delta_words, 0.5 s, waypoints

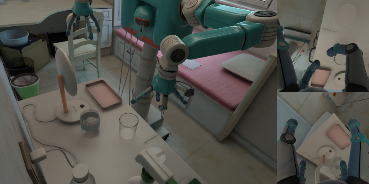R -213 305 801, 0 100 0, 61 0 -79, 126, tips 0 -73 123, 72 0 123, 0 72 123, -72 0 123. L 125 417 473, -1 100 0, 12 0 -99, 24, tips 0 20 111, 96 0 108, 0 -18 111, -96 0 108. Camera 574, 7 61 79, 99 -12 0

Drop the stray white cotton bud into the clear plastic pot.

R right 0 L right 3 down 40 near 26 ccw 31 close 2t500498500i500500500m500500500r500500500
